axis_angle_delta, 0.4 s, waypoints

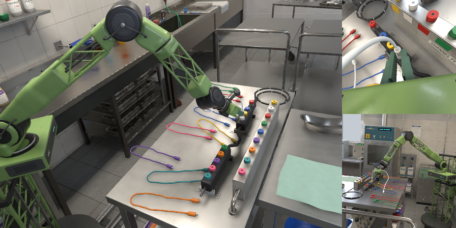R 1095 -128 106, 74 20 -64, 26 -97 0, 12. Base. Camera 565 -1116 829, 16 83 -53, 96 -26 -12

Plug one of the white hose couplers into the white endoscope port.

position: 0.0 0.0 -2.2; gripper: 0.0
base: 0.0 0.0 0.0
